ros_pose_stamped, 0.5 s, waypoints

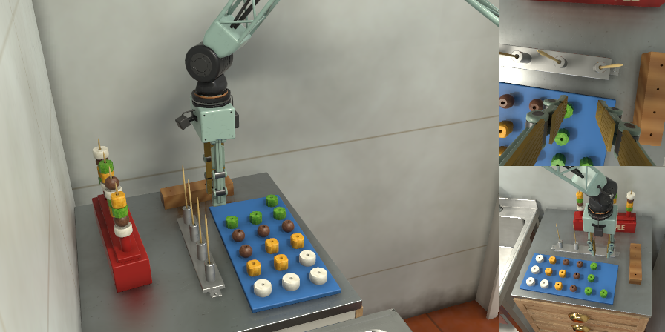R 570 678 1001, 1 2 -100, 100 -1 1, 52. Camera -581 931 1689, 85 -25 -47, -30 -95 -3
pose: {position: {x: 0.5699, y: 0.6775, z: 1.0014}, orientation: {x: -0.710, y: -0.704, z: -0.008, w: 0.003}}
gripper: {position: 0.0520}

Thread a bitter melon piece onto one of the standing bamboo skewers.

pose: {position: {x: 0.5391, y: 0.6498, z: 0.9754}, orientation: {x: -0.715, y: -0.699, z: -0.003, w: 0.000}}
